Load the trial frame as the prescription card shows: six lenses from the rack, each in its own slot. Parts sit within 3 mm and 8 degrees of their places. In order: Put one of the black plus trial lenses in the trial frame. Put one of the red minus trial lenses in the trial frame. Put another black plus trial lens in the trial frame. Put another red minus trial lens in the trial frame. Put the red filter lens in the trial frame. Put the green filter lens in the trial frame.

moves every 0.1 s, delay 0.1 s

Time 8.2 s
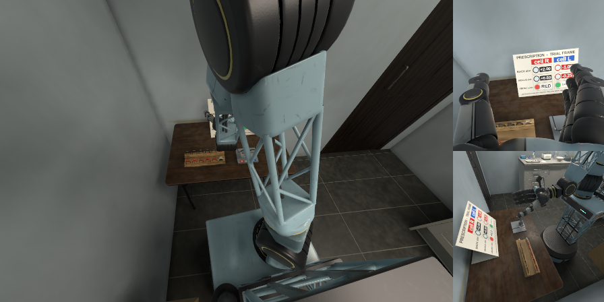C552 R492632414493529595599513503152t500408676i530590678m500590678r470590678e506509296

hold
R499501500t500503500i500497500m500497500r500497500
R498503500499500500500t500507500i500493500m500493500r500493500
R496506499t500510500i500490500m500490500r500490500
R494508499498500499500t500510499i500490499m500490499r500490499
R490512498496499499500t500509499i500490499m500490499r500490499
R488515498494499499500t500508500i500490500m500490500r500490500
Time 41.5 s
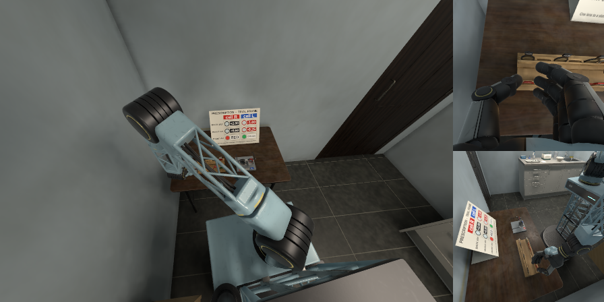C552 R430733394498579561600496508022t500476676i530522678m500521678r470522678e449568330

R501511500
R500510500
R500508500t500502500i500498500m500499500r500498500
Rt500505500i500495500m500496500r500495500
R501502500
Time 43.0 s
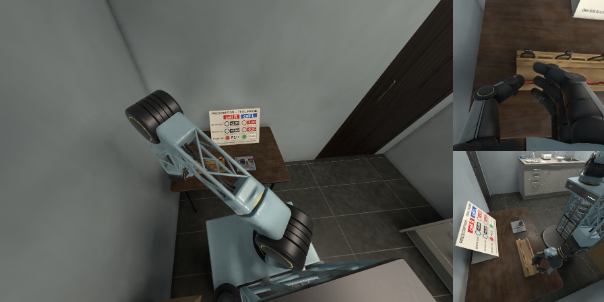C552 R430733393498579561600496508016t500481675i530516677m500520678r470516677e451565330

R525460503e522463491
R537464505
R544470505
R549477506
R551481506
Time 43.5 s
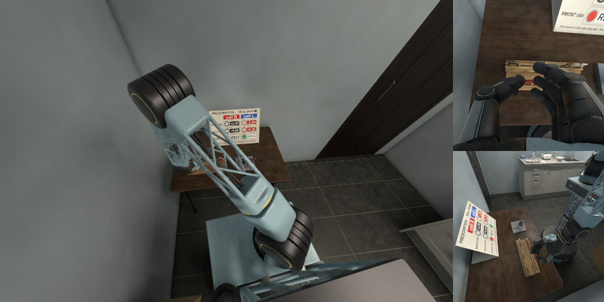C552 R446715395498579561600496508016t500481675i530516677m500520678r470516677e466547330

R552485505
R553487506
R554490507e535487516
R554492507e535489516
R554494505e536491517
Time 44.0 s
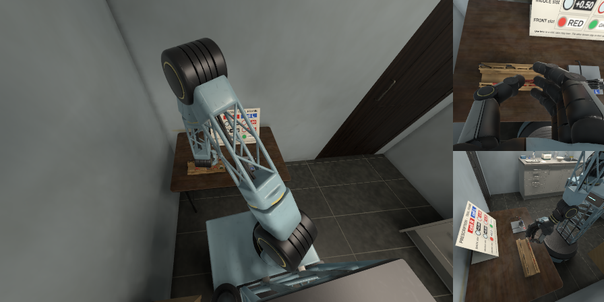C552 R473708399498579562600496508016t500481675i530516677m500520678r470516677e485539339

R555495506
R555496506
R555497506
R555498506
R555500506e540500516
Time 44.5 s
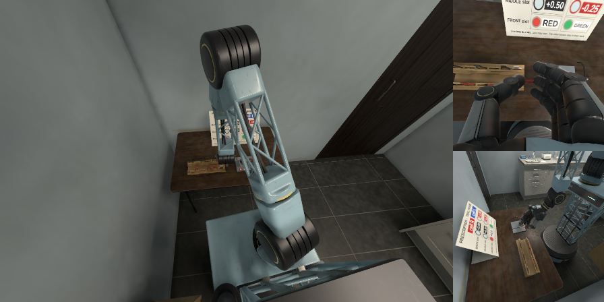C552 R501706402498579562600496508016t500481675i530516677m500520678r470516677e506536348

R555502506
R554503506
R554505506
R552507505
R544509505e533510515
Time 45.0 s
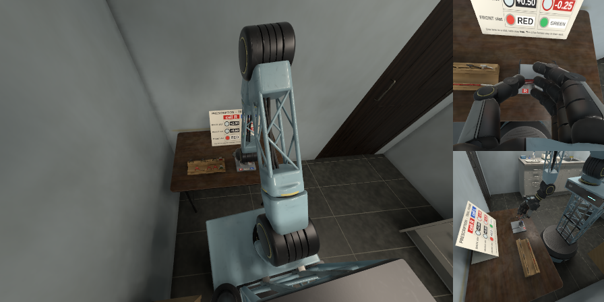C552 R529707405498579562600496508016t500481675i530516677m500520678r470516677e528538356

R535510504
R523510502
R513509501
R505506500
hold
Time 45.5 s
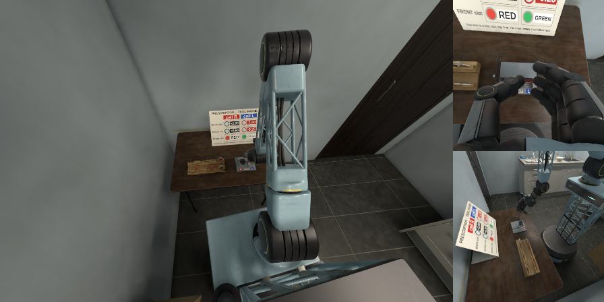C552 R542712406498579561600496508016t500481675i530516677m500520678r470516677e536543362

hold
hold
R499504500501501499500
R498510500501502498500
R498519500500503497500
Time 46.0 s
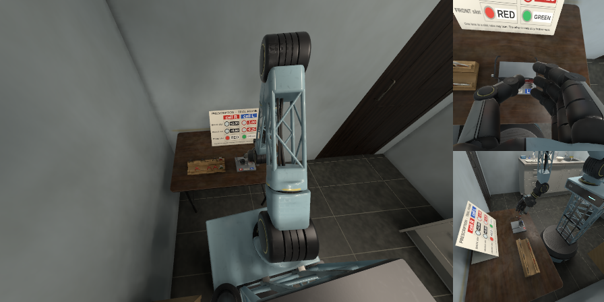C552 R542714407499578562600495508016t500481675i530516677m500520678r470516677e534545364

R498524500500503497500
R499524500
R499520500
R500515500
R500512499
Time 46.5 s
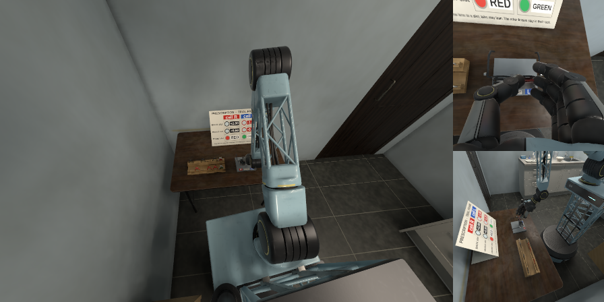C552 R542724407503578562600492504016t500481675i530516677m500520678r470516677e530556372

R500508499
R500506499
Re494503501
hold
hold
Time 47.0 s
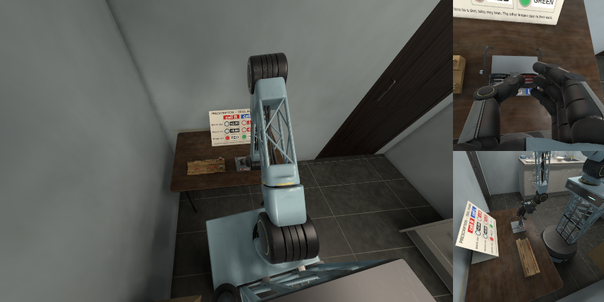C552 R542727406503578562600492504016t500481675i530516677m500520678r470516677e528559373

hold
Rt500502500
Rt500501500m500499500
Rt500499500m500501500
Ri500501500r500501500
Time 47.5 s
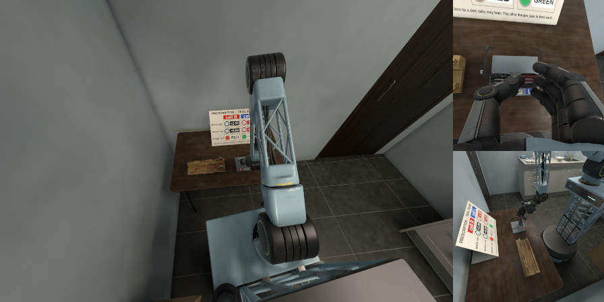C552 R542727406503578562600492504017t500480675i530516677m500521679r470516677e528559373

Rt500499500i500502500m500501500r500502500
Rt500498500m500501500
Rt500496500i500504500m500503500r500504500
Rm500503500
Rt500497500i500504501m500502500r500505501
Rt500498500
R500499501r500504501
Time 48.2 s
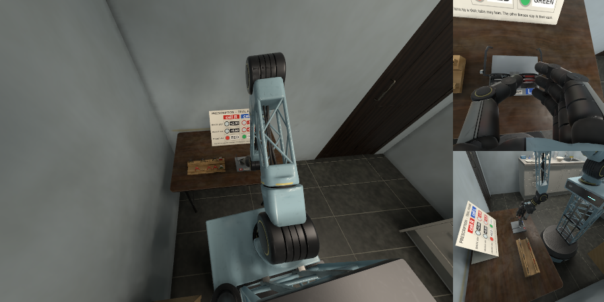C552 R542727406503578562600492504025t500476675i530521678m500524679r470519677e528559373

R500495501i500501500r500505501
R500490501r500505501
R497481500
R492475501t500499500r500501500
R477475504i500501500r500499500
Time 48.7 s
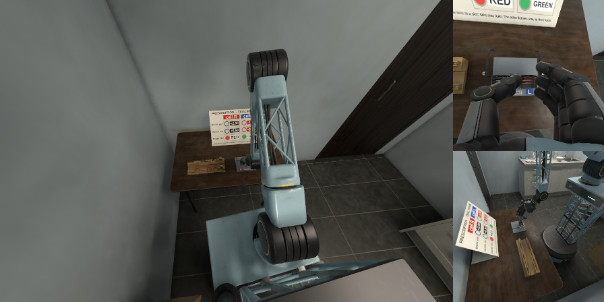C552 R541722406503578562600492504025t500475675i530522678m500524679r470524678e528552368

R463481507501499500500t500501500i500499500m500498499r500498500
R452488508502499501500i500499500r500499500
R449494508502499501500t500504499i500498499m500497499r500498499
R449499509503499501500t500499500i500501500m500500501r500499500
R448503509503499501500t500502500i500499500m500499500r500498500e462508495
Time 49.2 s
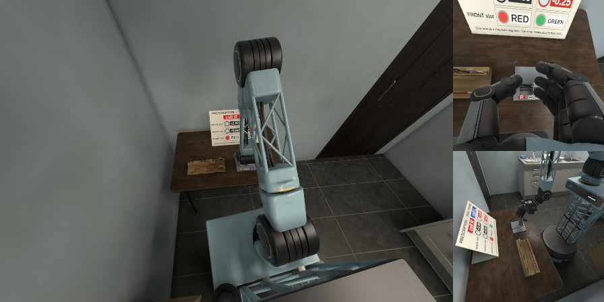C552 R520715410502577564600493505022t500477675i530522677m500522678r470522678e513547361

R449507509503499502500t500499501i500500501r500500501e462511496
R450510508503498502500t500501500r500499500
R452513508t500499500
R455516507502499501500
R463519506
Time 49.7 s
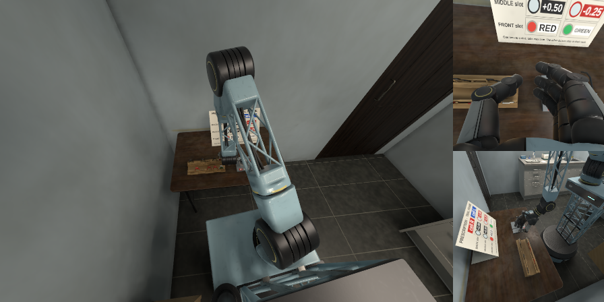C552 R495719414498574567600495507022t500476675i530522678m500521678r470521678e495554360

R473520504
R485517503
R493512501
R499506500
R500502500
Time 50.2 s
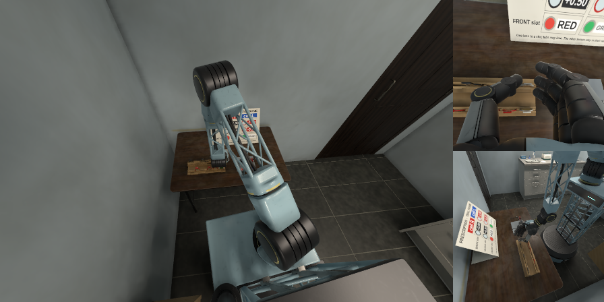C552 R485728416498573568600496507022t500476675i530522678m500521678r470521678e489562362

hold
hold
R501503499
R502507498
R501511498
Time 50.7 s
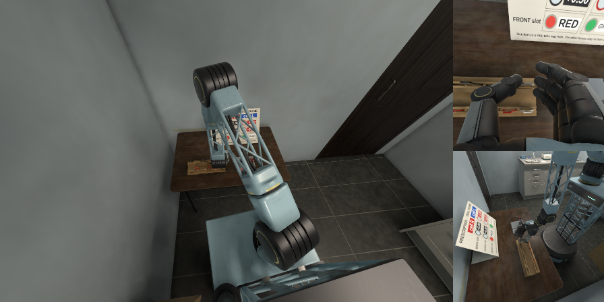C552 R485729416498573568600496508022t500476675i530522678m500521678r470521678e488563363

R501513499
R500511500
R500508500t500501500i500498500m500499500r500499500e496508503
R500504500t500504500i500495500m500496500r500495500e496506501
R500502500e498503501
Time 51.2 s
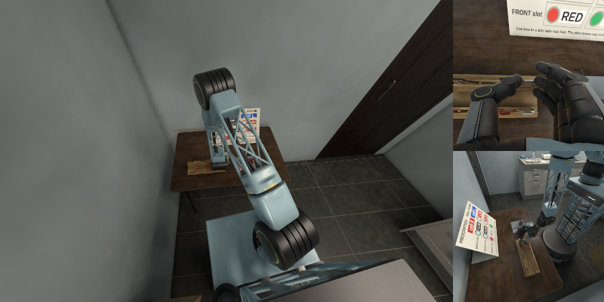C552 R485734416498573568600496508021t500477675i530520678m500520678r470520678e487568366

Rt500504500m500496500e501502501
R501500500t500501500m500499500r500500499
Rt500503499i500498499m500498499r500500499
hold
Rt500504499i500498499m500497499r500498500
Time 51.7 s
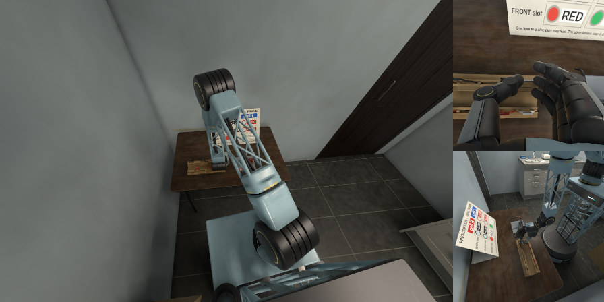C552 R485734416498573568600496508016t500479675i530516678m500519678r470517677e487568366

R500496500
R500490500t500503499
R500481500i500499500m500496499
R502473499
R511466497e512467483
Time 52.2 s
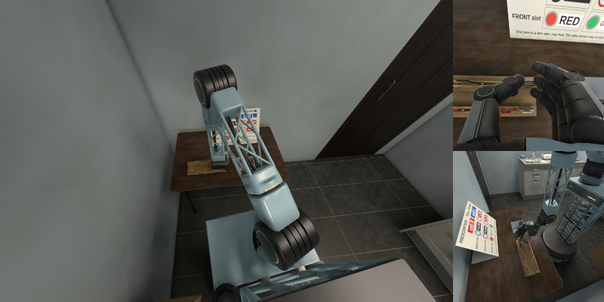C552 R485727415498573568600496508016t500480675i530515677m500519678r470515677e489562362

R522464493e519465483
R533468490e527468488
R540475488e532474494
R546482486e534481499
R547487485e534486502
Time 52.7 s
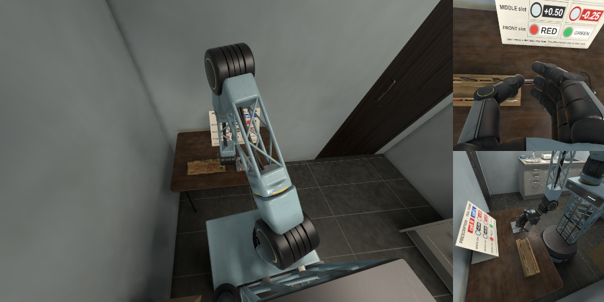C552 R502712410498573568600496508016t500480675i530514677m500519678r470515677e503547357

R547492485e533492505
R546496486499500500500e532496507
R540501488e528500509
R532503491
R521505493
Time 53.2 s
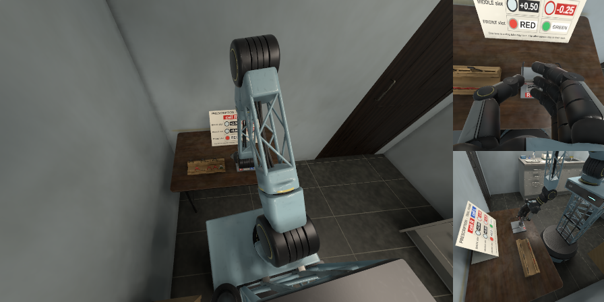C552 R523711404498574567600496508016t500480675i530514677m500519678r470515677e518545361

R513505496
hold
R502501499
hold
hold
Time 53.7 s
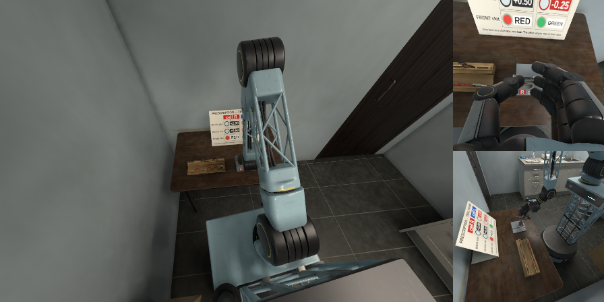C552 R527712403498574567600496508016t500480675i530514677m500519678r470515677e521546363

R499505500500501499500
R499511500501501498500
R498519500501502497500
R499524500501502497500
R499524500501502498500
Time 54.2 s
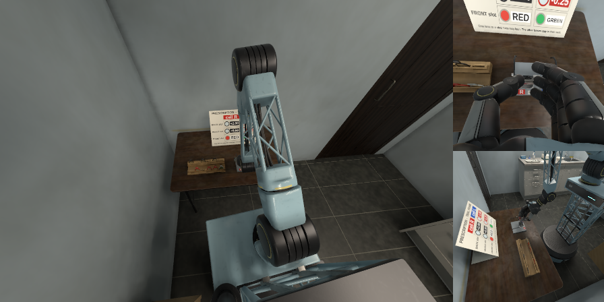C552 R526719403502573568600493505016t500480675i530514677m500519678r470515677e515554368

R500520499
R500515499
R500511500
R500508500
R500505500
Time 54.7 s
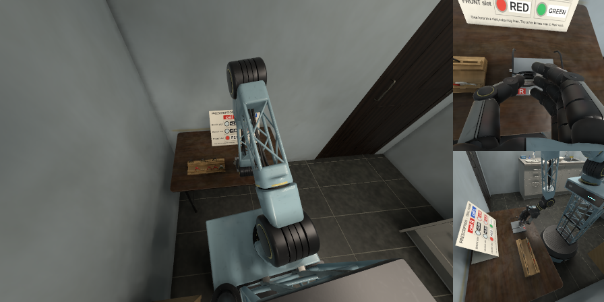C552 R526727403503573569600492504016t500480675i530514677m500519678r470515677e513563373

R500503499
hold
hold
R501500500
hold
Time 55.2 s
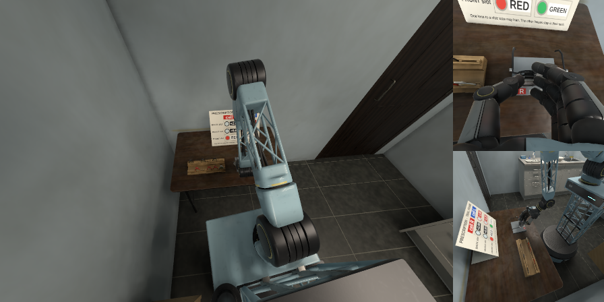C552 R526728402503573569600492504016t500480675i530514677m500519678r470515677e513564374

hold
Rt500501500m500497499
Rt500501500m500500501
Rt500499500i500501500m500501500r500501500
hold
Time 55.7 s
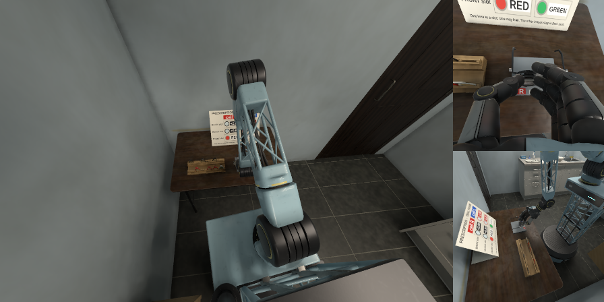C552 R526728402503573569600492504017t500480675i530514677m500520679r470515677e513564374

Rt500498500i500502500m500501499r500502500
Rt500498500i500502500m500502500r500502500
Rt500495500i500504500m500504500r500504500
Rt500496500i500506500m500503500r500505500
Ri500506501r500505501
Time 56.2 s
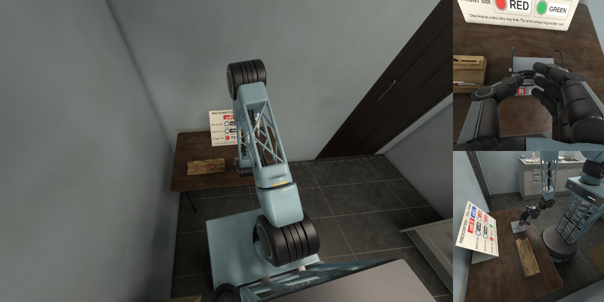C552 R526728402503573569600492504025t500475676i530520677m500524678r470520677e513564374

hold
R500497500r500502501
R500492500
R497484500i500501500r500501500e497482488
R491476499r500501500e494473480
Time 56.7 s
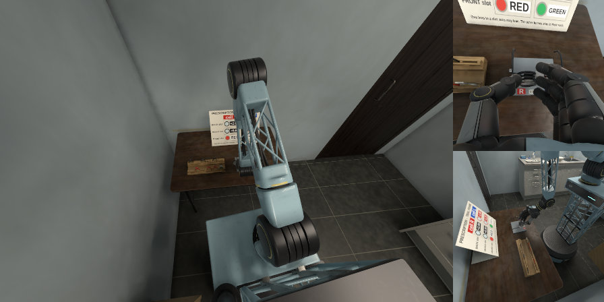C552 R526725402503573569600492504026t500475676i530523678m500524678r470523678e513561371

R478475499500499500500e487471476
R462482498499499501500e477478476
R450493497499499501500i500499500m500499500r500499500
R445503497499499502500t500503499i500498499m500498499r500498499
R446511497498498502500t500501500i500498500m500498500r500498500
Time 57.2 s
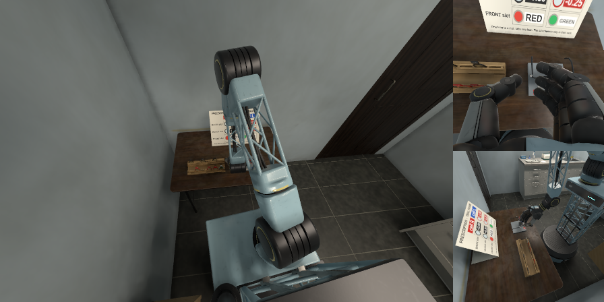C552 R507718401500574568600494506025t500475675i530522678m500523678r470523678e502552361

R449518497i500499500m500499500r500499500
R457523497499499501500t500503500i500498500m500498500r500498500e467522501
R468528497499499501500t500500501i500500501m500499500r500500501e473527506
R481525499i500501500r500501500
R491519500i500501500r500501500
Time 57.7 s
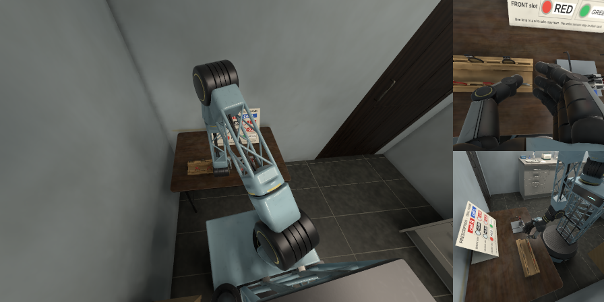C552 R487730400498575566600496508022t500476676i530521678m500521678r470521678e487563362

R497511500
hold
R501501500
hold
hold
R501503499
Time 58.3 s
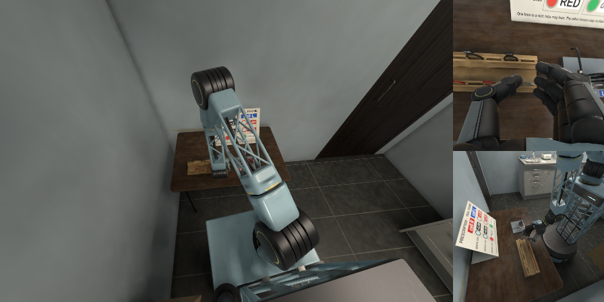C552 R486733400498575566600496508023t500476676i530522678m500521678r470522678e486566364

R501507498
R501511499
R500512500
R500510500
R500508500t500503500i500498500m500499500r500498500
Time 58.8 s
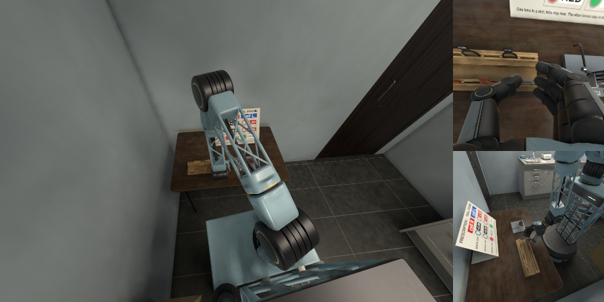C552 R487737399498575566600496508023t500476676i530522678m500521678r470522678e485571366

Rt500505500i500495500m500495500r500495500
R500502500t500504499i500498500m500499500r500498500
R500500500t500502500i500499500m500499500r500499500
Ri500499500m500499500r500499500
Rt500504499i500498499m500497499r500498499
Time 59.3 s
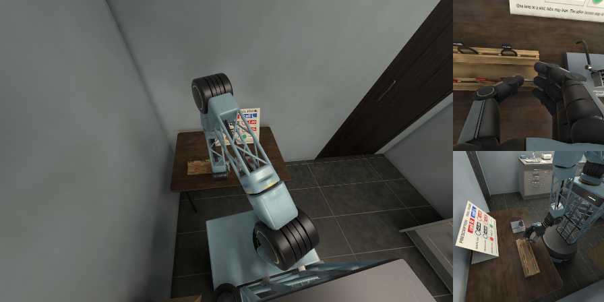C552 R487739399498575566600496508018t500479676i530519678m500520678r470519678e485572367

Rt500505498i500497499m500496499r500497499
hold
R500498500
R500493500t500503499
R501485500m500496499
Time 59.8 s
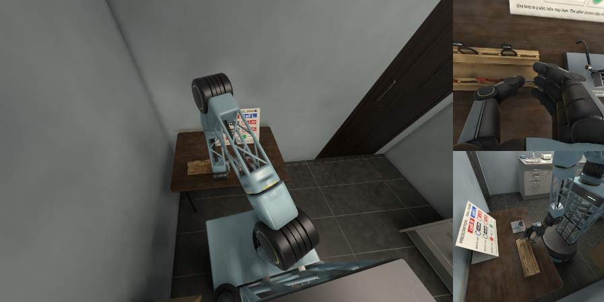C552 R487738399498575566600496508016t500481675i530516677m500520678r470516677e486571366

R501476500
R506468500e510467484
R515462501e518461482
R527461502e528461485
R538466504e536465491
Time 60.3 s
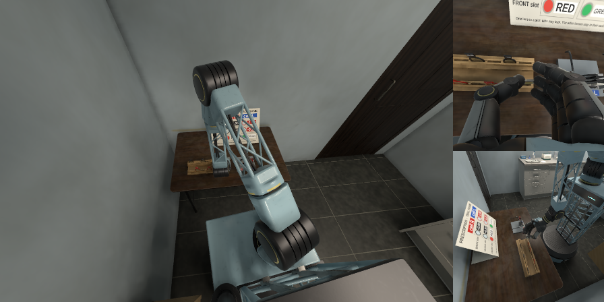C552 R491723400498575566600496508016t500481675i530516677m500520678r470516677e494554359

R545473504e540473496
R549480505e542480500
R552485505e543485503
R553489505e543489505
R553493504e543493506
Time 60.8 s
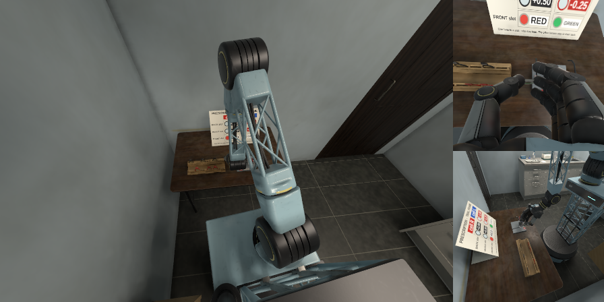C552 R515712402498575566600496508016t500481675i530516677m500520678r470516677e515544359

R552496504e543497507
R548499504e540499507
R541502504e534502507
R531504503e526504506
R520505501e517506506
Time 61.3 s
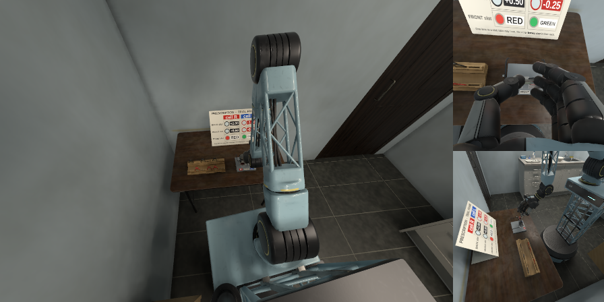C552 R538711404498575566600496508016t500481675i530516677m500520678r470516677e533544363

R511505500e509505505
Re503503503
R501501501t500502500m500495498
hold
R500500500
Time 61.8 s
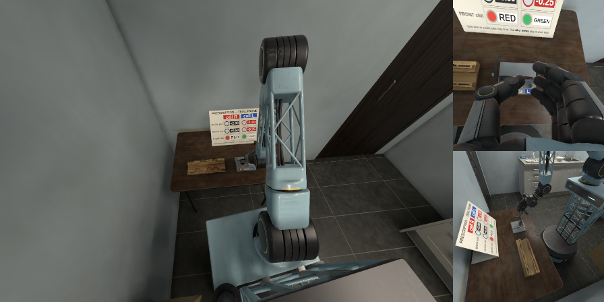C552 R543712404498575566600496508016t500481676i530516677m500520678r470516677e536545364

R499502500
R499506499500501499500
R498513499500502498500
R498521500501503497500
R498525500501502497500
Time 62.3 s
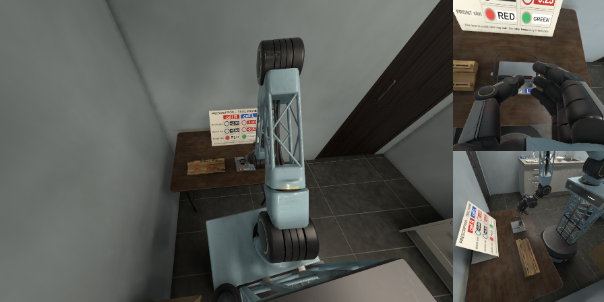C552 R542716404500575566600494506016t500480676i530516677m500519678r470516677e532551368

R499523500500501498500
R500518499e492520513
R501513500
R500510499
R500507499
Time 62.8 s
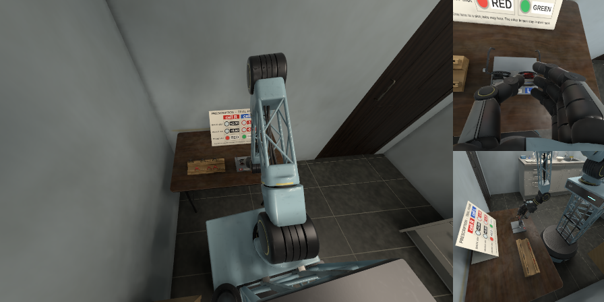C552 R542726404503575566600492505016t500480676i530516677m500519678r470516677e529561375

R500505500
hold
hold
hold
hold
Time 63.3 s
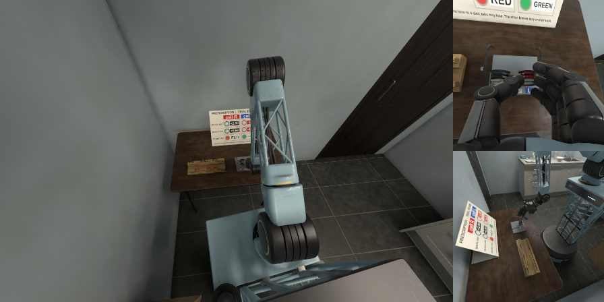C552 R542727404503575566600492505016t500480676i530516677m500519678r470516677e529562376

R500500499
hold
R500502500
R500503500
hold
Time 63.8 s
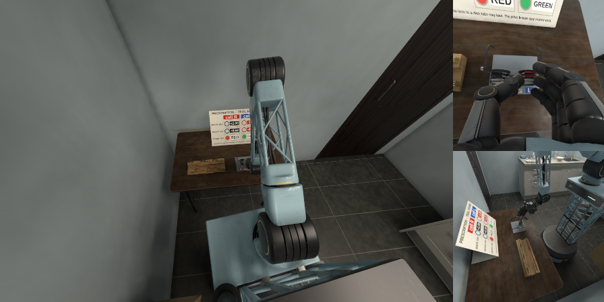C552 R542728404503575566600492505016t500480676i530516677m500519678r470516677e529563376

hold
hold
Rt500502499m500498499
Rt500501500m500499500
Rt500499500i500501500m500501500r500501500
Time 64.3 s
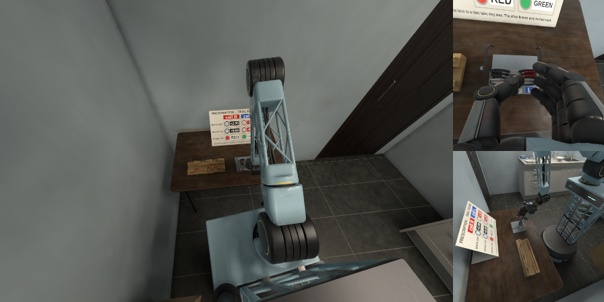C552 R542728404503575566600492505016t500481676i530516677m500520678r470516677e529563376

hold
Rt500498500i500502500m500501500r500502500
Rt500498500i500502500m500501500r500502500
Rt500495500i500505500m500504500r500505500
Rt500495500
Rm500502500
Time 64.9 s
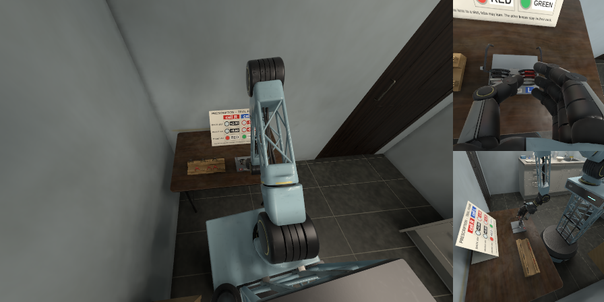C552 R542728404503575566600492505023t500477676i530520677m500523678r470520677e529563376

Rt500498500i500502501r500502501
R500497500i500502501r500502501
R500492500
R500484500
R500475500
